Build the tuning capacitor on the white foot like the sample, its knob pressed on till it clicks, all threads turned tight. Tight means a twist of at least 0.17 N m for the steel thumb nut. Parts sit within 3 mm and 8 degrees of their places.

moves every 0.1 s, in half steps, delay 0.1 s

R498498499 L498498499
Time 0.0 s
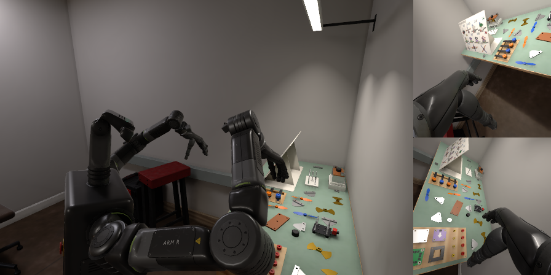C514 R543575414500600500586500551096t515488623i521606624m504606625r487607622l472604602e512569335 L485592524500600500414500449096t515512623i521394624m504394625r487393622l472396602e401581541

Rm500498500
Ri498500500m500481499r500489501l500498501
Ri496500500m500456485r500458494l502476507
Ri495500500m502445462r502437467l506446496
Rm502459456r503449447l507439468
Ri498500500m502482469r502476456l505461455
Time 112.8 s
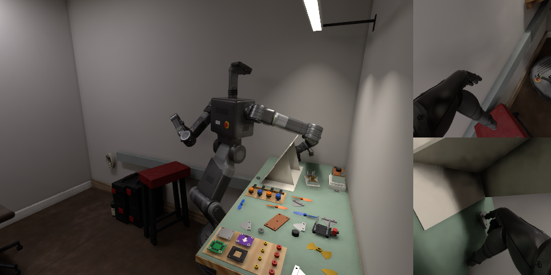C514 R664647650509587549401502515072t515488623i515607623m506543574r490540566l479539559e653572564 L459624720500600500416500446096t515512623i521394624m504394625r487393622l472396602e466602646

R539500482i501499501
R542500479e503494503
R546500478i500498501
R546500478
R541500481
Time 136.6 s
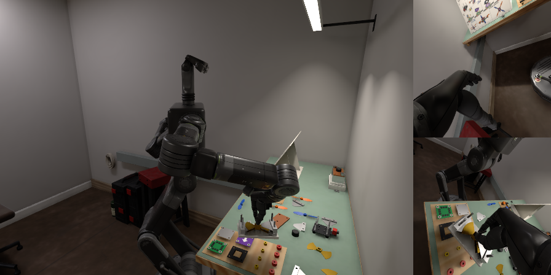C514 R541613417501600501475499597000t519540624i516554625m506545563r490543556l478542551e479546392 L452624652500600500400500498096t515512623i521394624m504394625r487393622l472396602e420602585

R527496531500494500500 B501495484
R530494534500492500500 B500494482
R532494534500492500500 B500493481
R533496537500490500500 B500493480
R537496538500490500500 B501492479
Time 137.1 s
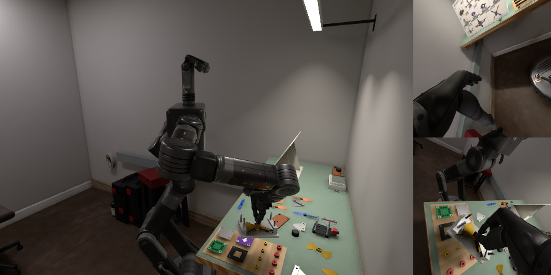C514 R541613417500600501476499597000t518540624i516554625m506545563r490543556l478542551e478548389 L460624651500600500400500504096t515512623i521394624m504394625r487393622l472396602e424602586

R538496540500490500500t499525488i506472485 B501492478
R542494543500490500500 B500492476
R542496543500490500500 B500492475
R540494547500490500500 B500491475
R541496545500490500500 B501491475
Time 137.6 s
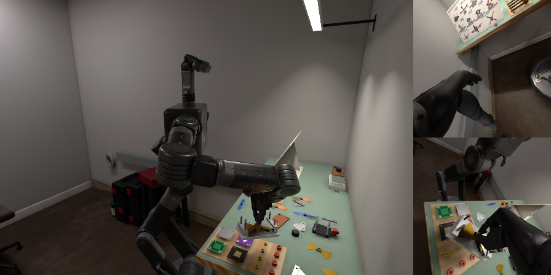C514 R541613417500600501476499597000t516540624i516554625m506545563r490543556l478542551e477550385 L470624648500600500401500513096t515512623i521394624m504394625r487393622l472396602e429602586

R542496543500490500500 B501492475
R542496543500490500500 B501492475
R543494546500488500500 B500491476
R541494545498488499500 B500491476
R538496542498490499500 B500492476
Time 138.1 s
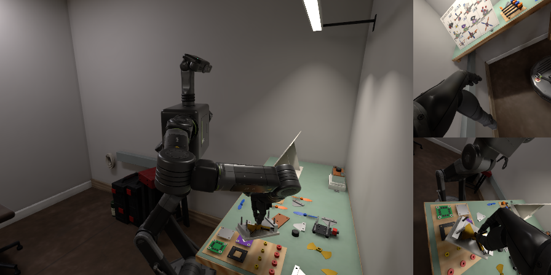C514 R541613416500600500476500597000t515540624i516554625m506545563r490543556l478542551e477553381 L482624643500600500403500523096t515512623i521394624m504394625r487393622l472396602e434602586

R538496542500490500500e546502507 B501492477
R538496540500490500500e546502507 B501493479
R537496538500492500500e546500507 B501493479
R534498535500492500500e538506507 B500493480
R530494534500492500500e538502507 B500494482
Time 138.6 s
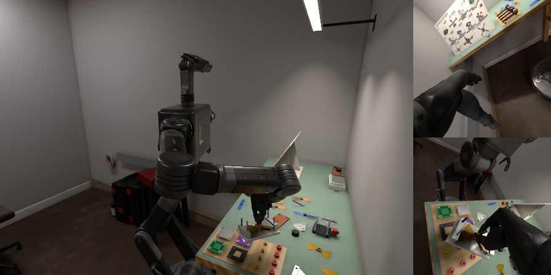C514 R541613416500600501476500597000t515540623i516554625m506545563r490543556l478542551e477554379 L491624639500600500404500529096t515512623i521394624m504394625r487393622l472396602e439602585

R527494529500492500500 B500494484
R526496526500494500500 B500495485
R524496524500494500500 B500495487
R521498521 B501497489
R516496517500496500500 B501497492
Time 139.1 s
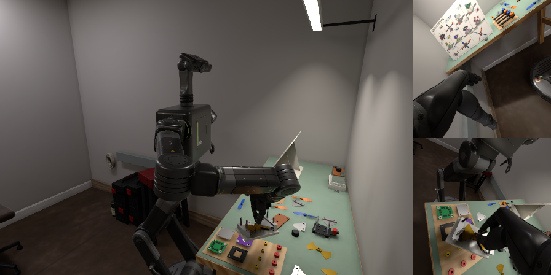C514 R541613417500600501476499597000t515540623i516554625m506545563r490543556l478542551e477555378 L496624636500600500406500534096t515512623i521394624m504394625r487393622l472396602e442602585

R513496512 B500498493
R510496509 B500498495
hold
R503496503
R504496501500498500500
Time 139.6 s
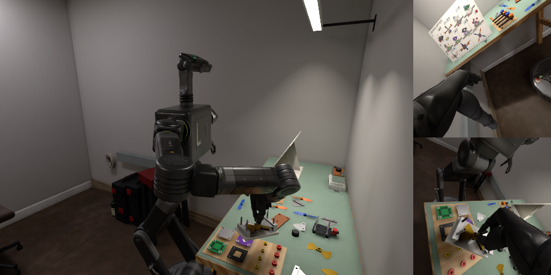C514 R541613417500600501476499597000t515540623i516554625m506545563r490543556l478542551e477555378 L498624635500600500407500536096t515512623i521394624m504394625r487393622l472396602e443602584

hold
hold
hold
Li499500500m500507500r500502500
Li497500500m500533494r500520501l501508504
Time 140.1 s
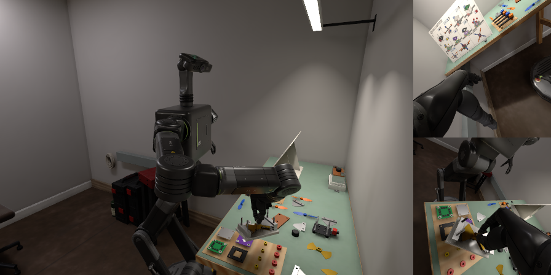C514 R541613417500600501475499597000t515540623i516554625m506545563r490543556l478542551e478555378 L498624635500600500407500536096t515512623i521394624m504395625r487394622l472396602e443602584

Li495500500m501555473r501551487l503537506
Li495500500m502551457r502562458l507561486
Lm502528461r502542447l506554460
Lr502516462l505527456
Lm501503491r501502486l501504474
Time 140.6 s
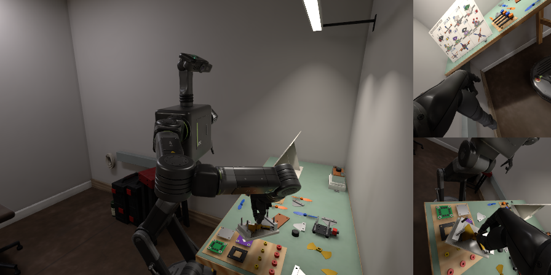C514 R541613417500600501475499597000t515540623i516554625m506545563r490543556l478542551e478555378 L498624635500600500407500535072t515512623i515395624m506456579r490460570l479462567e443602584

Lm500501494r500500498l500500491
Lm500500496r500500498
Ll500500498
Lr500500498l500500498
Lr500500498
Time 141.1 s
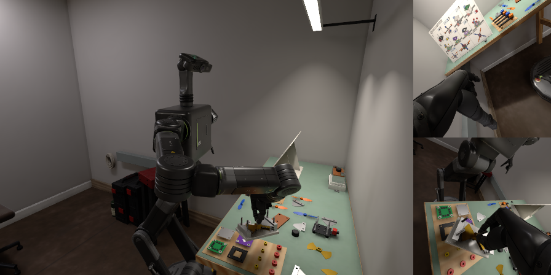C514 R541613417500600501475499597000t515540623i516554625m506545563r490543556l478542551e478555378 L498624635500600500407500535072t515512623i515395624m506457575r490461568l479462562e443602584

Li500502501r500499498l500499498
L518502495500510500500t500494502i500512502e512508508
L544506486500524500500t500489501i500517501e516506523
L580508469500544500500t500489501e513492548
L608512452500564500500t500489500i500503500e521486571
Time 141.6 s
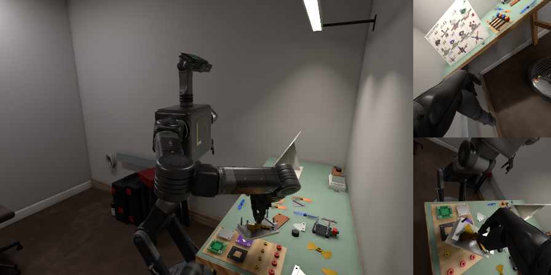C514 R541613417500600501475499597000t515540623i516554625m506545563r490543556l478542551e478555378 L505625632500600500412500548054t515502625i515411625m506457575r490460566l479461560e445603588

L623512434500578500500t500499500i500503500e531476592
L627512420500584500500t500490501i501513500m500500498r500500498l500500498e554484599
L621508406500584500500t500497500i500502500m500500499r500501500l500500499e575494595
L616502396500582500500r500500501e590492597
L604500386498578499500t500502499i500496500m500500501r500500501e598484593
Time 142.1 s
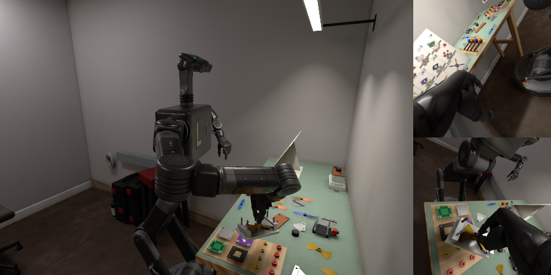C514 R541613417500600501475499597000t515540623i516554625m506545563r490543556l478542551e478555378 L533628613499600501460499592044t515495625i515415626m506457573r490460566l478461559e459599610

L594498377498576499500t500500499i500497500e613486585
L582496368498572499500t500499500e627488572
L572492360499566498500e636476569
L558490357499558498500e642474556
L547490351498552499500e653480534
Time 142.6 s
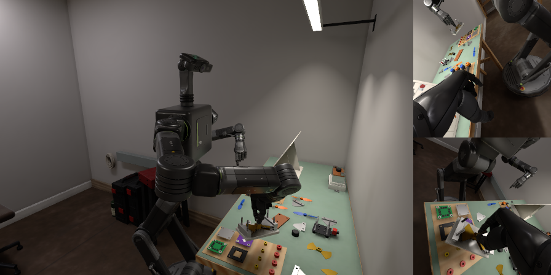C514 R541613417500600501475500597000t515540623i516554625m506545563r490543556l478542551e477555378 L551627582499600501517499599045t515494625i515412626m506457574r490460566l478461559e489594629

L534490354498542499500
L523488357498536499500
L512490358496528499500e633516464
L508490352496524499500e626544431
L501492346496518499500e613568399
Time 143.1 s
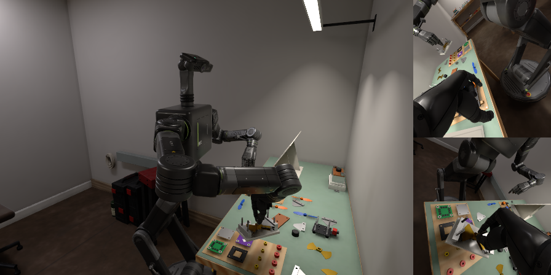C514 R541613417500600501475499597000t515540623i516554625m506545563r490543556l478542551e477555378 L556626545499600501546499589045t515494625i515412626m506457574r490460566l478461559e523595624

Rt503524489 L494492342496514499500e598574377
L488496342496508499500e579570365
L483498343e562560358
L478502346498498499500e548550358
L476504347498492499500e532542361
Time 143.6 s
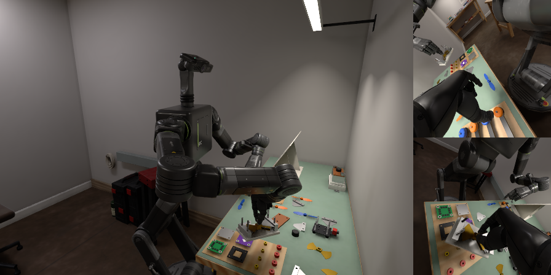C514 R542613417500600501475499597000t515540624i516554625m506545563r490543556l478542551e477555378 L553626511499600501551500586045t515494625i515412626m506457574r490460566l478461559e541611593

L471510348498488499500e519536364
L471514350499482498500e504530370
L470520354499478498500e490526376
L470526358498474499500e488514390
L473532371496474499500e504498416
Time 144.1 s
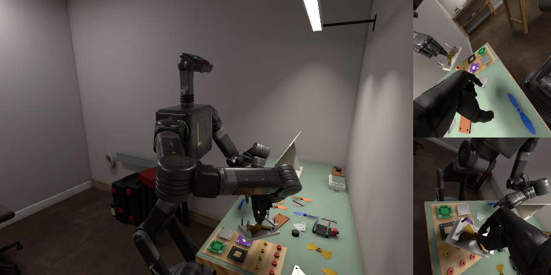C514 R542613416500600501475499597000t515540624i516554625m506545563r490543556l478542551e477555378 L547630476499600502538499592045t515494625i515412626m506457574r490460566l478461559e543617563

L477536391496474499500e515488440
L486538419496478499500e507494456
L491536445498482499500
L496526472498488499500
L497514489
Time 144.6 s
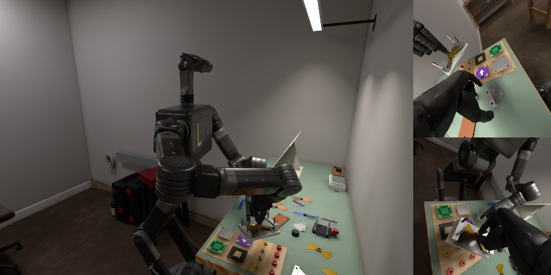C514 R542613416500600501475499597000t515540624i516554625m506545563r490543556l478542551e478555378 L543639457500600501523499597045t515494625i515412626m506457574r490460566l478461559e543616552

hold
hold
hold
hold
hold
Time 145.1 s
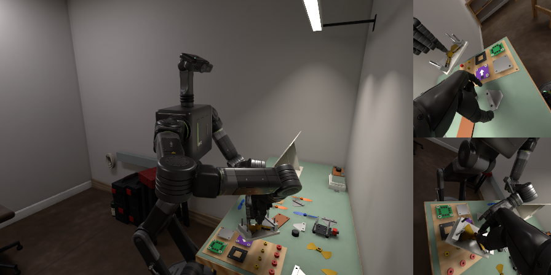C514 R542613416500600501475499597000t515540624i516554625m506545563r490543556l478542551e478555378 L543640457500600500522500597045t515494625i515412626m506457574r490460566l478461559e543616552

L497496503
hold
L497496503
hold
hold
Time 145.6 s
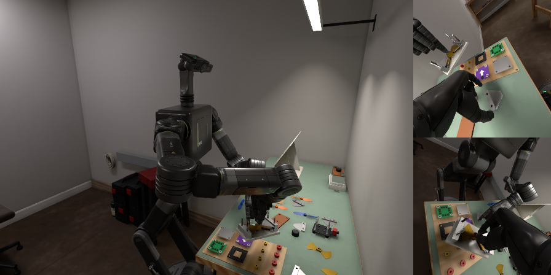C514 R541613416500600501475499597000t515540624i516554625m506545563r490543556l478542551e478555378 L543639457500600500522500597045t515494625i515412626m506457574r490460566l478461559e543616552

L499510504
L501524504
L501532504500502500500
L499530504
L497522503
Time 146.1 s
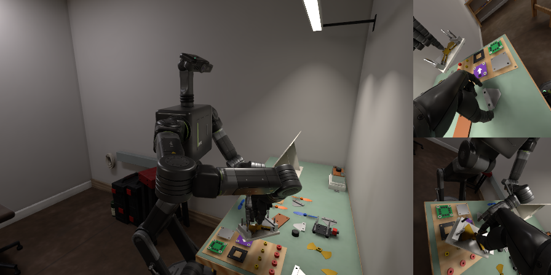C514 R542613416500600501475499597000t515540624i516554625m506545563r490543556l478542551e478555378 L543644457500600501523500597045t515494625i515412626m506457574r490460566l478461559e542617554

L497516503
L499506502
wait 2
Lt500496500i500504500
hold
Li500505500
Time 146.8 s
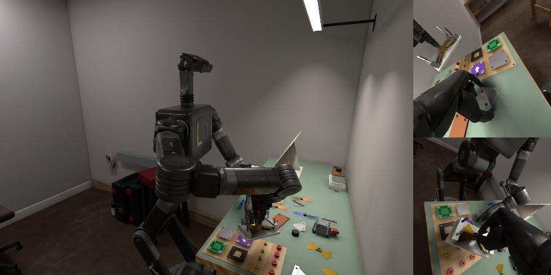C514 R541613416500600501475499597000t515540624i516554625m506545563r490543556l478542551e478555378 L543646457500600500523500597042t515492625i515413625m506457574r490460566l478461559e541618554

L499500504500500500500t500496500i500505500
Li500505500
Lt500496500i500505500
Li500505500
Li500505500
Lt500499500i500501500
Lt500495500i500505500m500500498r500500498l501500499
L499498502m500500497r500500497l501500497
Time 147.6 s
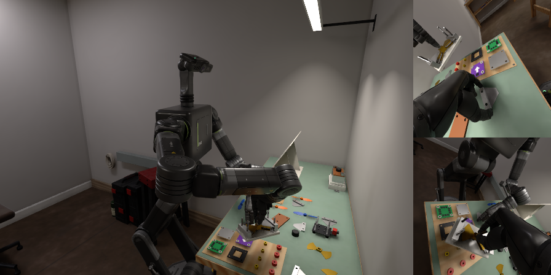C514 R541613416500600501475499597000t515540624i516554625m506545563r490543556l478542551e478555378 L543646457500600500523500597038t515490625i515417625m506457574r490460566l478461559e541618554

L499496502t500494500i500506500m500500497r500500497
L501486504i501506500m500500497r500500497
L502468507500502500500m500500497r500500497l500500498
L517456522500512500500
L540454547500530500500m500500497r500499498l500499498
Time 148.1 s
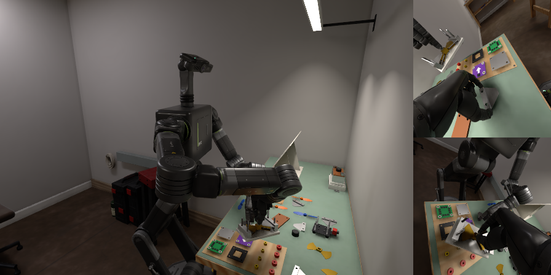C514 R541613416500600501475499597000t515540624i516554625m506545563r490543556l478542551e478555378 L544642458500600500526500597037t515489625i515418626m506456569r490460561l479460555e543616554

L568456576500536500500
L586454598498528499500
L590452612499506502500r499499499
L589448617499480502500
L584444614500458500500
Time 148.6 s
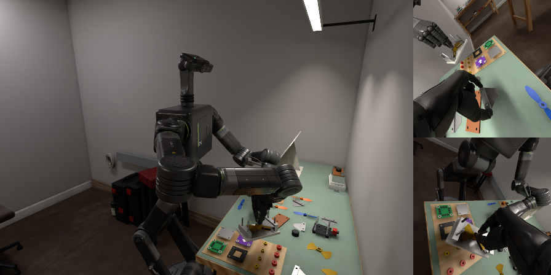C514 R542613417500600501475499597000t515540624i516554625m506545563r490543556l478542551e477555378 L565630483499600499534501594037t515489625i515418626m506456567r490459559l479459554e554608571

L580440611502442501500
L575442601502446501500e494478579
L567448586502458501500
Rt504525489 L551460567500476500500
L538472549
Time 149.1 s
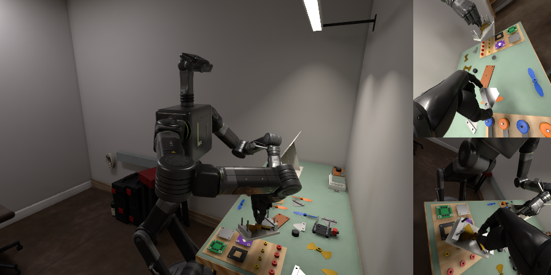C514 R542613417500600501475499597000t515540624i516554625m506545563r490543556l478542551e477555378 L580619502499600500501500600037t515489625i515418626m506456567r490459559l478459554e553603590

L522482531
Lt502494500m500499499
hold
hold
hold
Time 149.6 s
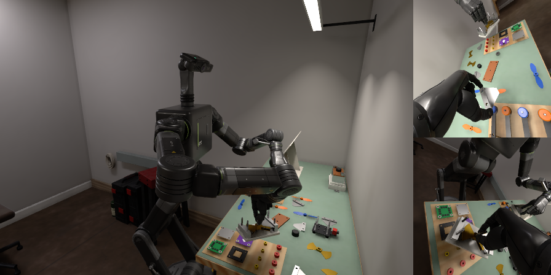C514 R542613417500600501475499597000t516539624i516554625m506545563r490543556l478542551e477555378 L583617506499600500501500600038t516489625i515418626m506455566r490459559l478459554e554601592

L499498502
R507486506500510500500 Lt499494499
R523472513498528499500
R545458530498556499500
R567450549498582499500
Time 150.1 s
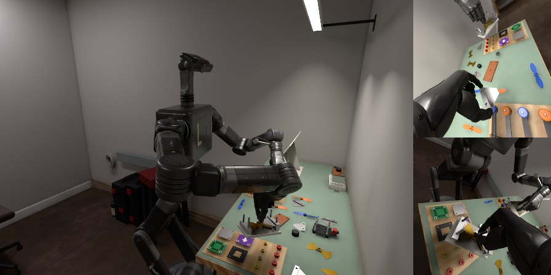C514 R547609420500600500499500600000t516539624i516554625m506545563r490543556l478542551e477554378 L583617506500600500501500600038t515489624i515418626m506455566r490459559l478459554e554601592

R577454566500596500500
R577460579500596500500e520474504
R569468585501592498500e529466506
R556478587501584498500e537462509
R542488585501574498500e544468513
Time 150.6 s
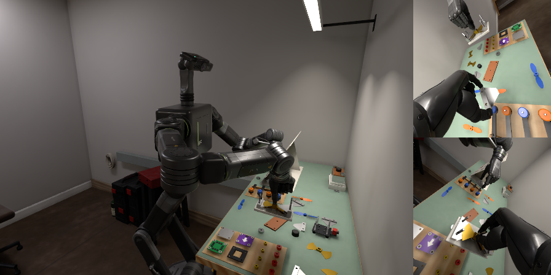C514 R563602435499600499562501578000t516539624i516554625m506545563r490543556l478542551e482548379 L583617506500600500501500600038t515489624i515418626m506455566r490459559l478459554e554601592

R531494586501568498500
R521498585501566498500e560478522
R510508586501566498500e569486528
R503514582500562500500
R495522582500566500500
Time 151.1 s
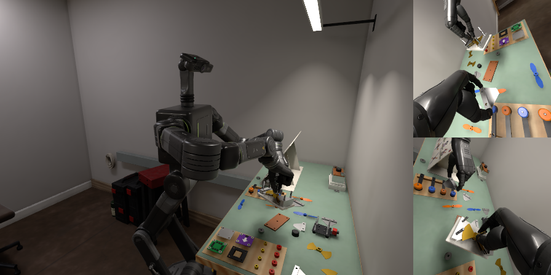C514 R567605457499600500595501532000t516539624i516554625m506545563r490543556l478542551e497544385 L583617506499600500501500600038t515489624i515418626m506455566r490459559l478459554e554601592

R480536582501574498500
R465550586501584498500
R450564573501590498500
R440574557499596498500e595586605
R442578535498584499500e565588592
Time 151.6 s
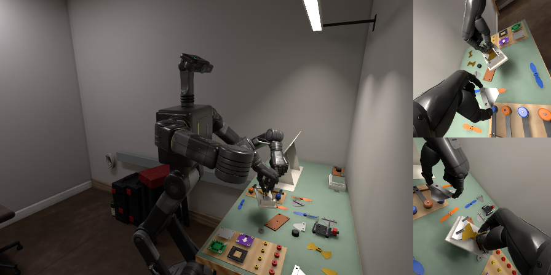C514 R558619474500600500593500463000t516539624i516554625m506545563r490543556l478542551e520558402 L583617506499600500501500600038t515489624i515418626m506455566r490459559l478459554e554601592

R451574517498566499500e536580569
R468564503500542500500e512560539
R484552497
R495530496
hold
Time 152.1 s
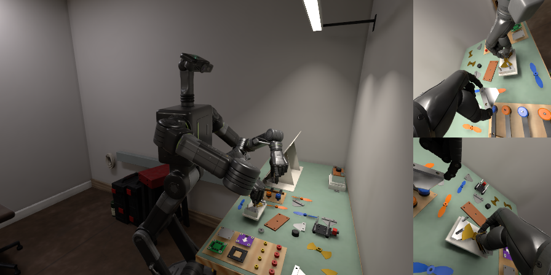C514 R553632475500600500581500442000t516539624i516554625m506545563r490543556l478542551e524572412 L583617506500600500501500600038t515489624i515418626m506455566r490459559l478459554e554601592

hold
R498496499
hold
R498500499
R497510497 Lt501495500
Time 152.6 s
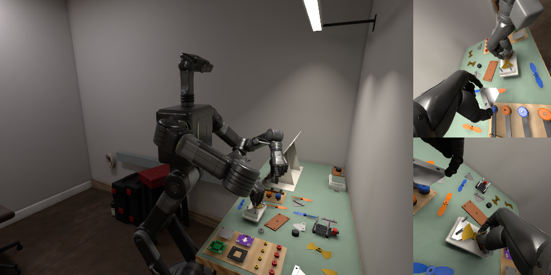C514 R553633475500600500581500442000t516539624i516554625m506545563r490543556l478542551e524572412 L583617506499600500501500600038t515489624i515418626m506455566r490459559l478459554e554601592

R497520497500498500500
R497520497
R496512499
R496506499
R498502499
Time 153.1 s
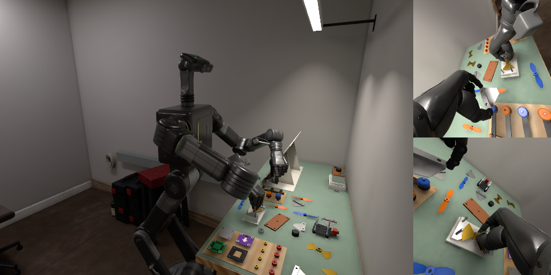C514 R553637474500600500582500443000t516539624i516554625m506545563r490543556l478542551e523574412 L583617506499600500501500600038t516489624i515418626m506455566r490459559l478459554e554601592

hold
Rt502526488i505473486
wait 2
R498500499t501518493i503482492
Rt500504499i500496499
Rt500499500i500501500
Rt500499500i500501500
Rt500498500i500502500
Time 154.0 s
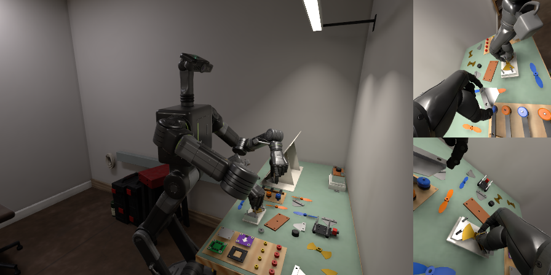C514 R553637474500600500582500442000t515536624i516556626m506545563r490543556l478542551e523574412 L583617506499600500501500600038t516489624i515418626m506455566r490459559l478459554e554601592

Rt500498500
Rt500494499i499507499m500500502r500499502l500499501
Rt500492500i499509500m500499506r500497504l500499503
Rt500494500m500499504r500499505
Rm500499507r500499503l501498506
Rr500498504l501500503
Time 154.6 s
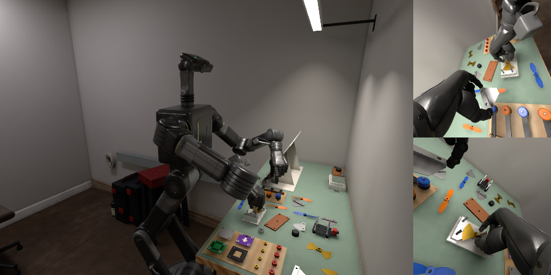C514 R553638474500600500582500442010t515529624i515565626m506544569r490541561l478540555e523574412 L583617506499600500501500600038t516489624i515418626m506455566r490459559l478459554e554601592

Rm500500505r500498504l500500503
R498490499l500500502
R498468499m500500502r500500502l501499503
R498446499l501499502e509470496
R499436498r500501501
